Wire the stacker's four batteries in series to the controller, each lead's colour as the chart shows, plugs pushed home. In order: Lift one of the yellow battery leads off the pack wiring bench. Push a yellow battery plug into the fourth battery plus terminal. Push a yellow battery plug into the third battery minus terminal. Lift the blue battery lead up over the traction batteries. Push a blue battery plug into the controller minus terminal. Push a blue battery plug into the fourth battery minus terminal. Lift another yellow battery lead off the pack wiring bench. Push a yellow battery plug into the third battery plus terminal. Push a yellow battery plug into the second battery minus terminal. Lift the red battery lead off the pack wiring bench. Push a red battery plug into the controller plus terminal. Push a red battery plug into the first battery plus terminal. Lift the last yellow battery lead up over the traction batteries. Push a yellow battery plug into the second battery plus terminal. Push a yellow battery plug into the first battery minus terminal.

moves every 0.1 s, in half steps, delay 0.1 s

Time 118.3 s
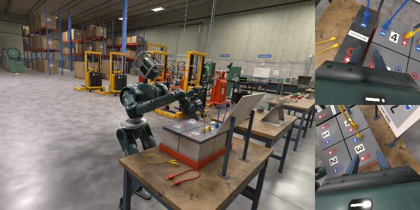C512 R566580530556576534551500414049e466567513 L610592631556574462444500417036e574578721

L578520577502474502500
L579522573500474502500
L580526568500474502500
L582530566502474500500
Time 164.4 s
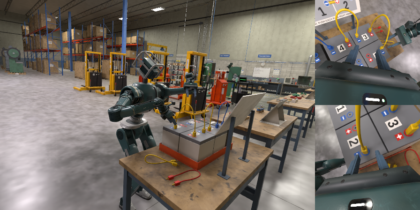C512 R535599563556576534552500415045e437573511 L570551598504569428400500494050e584552703

R531540405502492500500 L524506532502494500500
R534548408500490500500 L508502509
R537556416498488500500
R540566421496488503500
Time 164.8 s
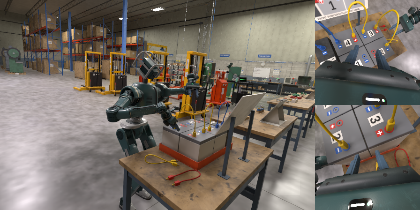C512 R539605541554575538557501418045e436575512 L577553609507569428401500490050e581554712

R540574431
R539582438e544526506
R540586442496502501500
R540588444496506501500
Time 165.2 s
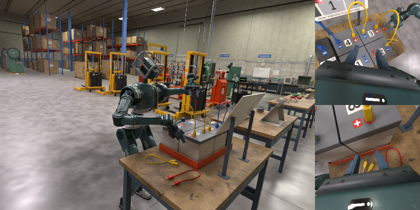C512 R548620526551576541562501421045e446581513 L577552609507569428401500490050e581554711

R539590448498508500500
R537586448498508500500
R532574455498506500500
R526558467498506500500
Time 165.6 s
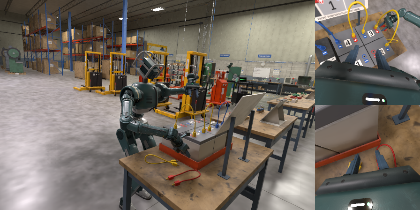C512 R556638514552577538559500419045e457589516 L577553609507570428401500490050e581554711

R515532483
R505510495
hold
hold
